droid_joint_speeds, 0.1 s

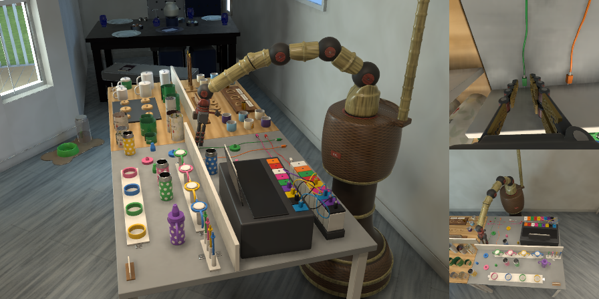R joints 44 56 29 38 4 46 -19, 639 -568 51, 15 -9 -98, 46 89 -1, 28. Torso joints 291. Base. Camera 1840 1162 1102, -55 -69 -47, -78 63 -1

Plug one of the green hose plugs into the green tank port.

[0.00, 0.01, 0.00, 0.00, 0.00, 0.00, 0.00, 0.78, 0.000, 0.000, 0.000, 0.00]
